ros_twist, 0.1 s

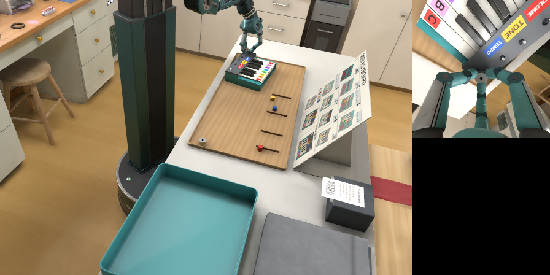R 131 384 854, 0 0 -100, -86 -51 0, 19, tips 0 -18 151, 15 9 151, -16 9 152. Base. Camera 932 -874 1575, -47 59 -65, 74 66 7

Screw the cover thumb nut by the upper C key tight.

twist: {linear: {x: 0.001, y: 0.008, z: -0.001}, angular: {x: 0.01, y: 0.00, z: -2.02}}
gripper: {position: 0.005}
thumb: {thumb_x: 0.000, thumb_y: 0.000, thumb_z: 0.000}
index: {index_x: 0.000, index_y: 0.000, index_z: 0.000}
middle: {middle_x: 0.000, middle_y: 0.000, middle_z: 0.000}
cmd_vel: {linear: {x: 0.000, y: 0.000}, angular: {z: 0.00}}
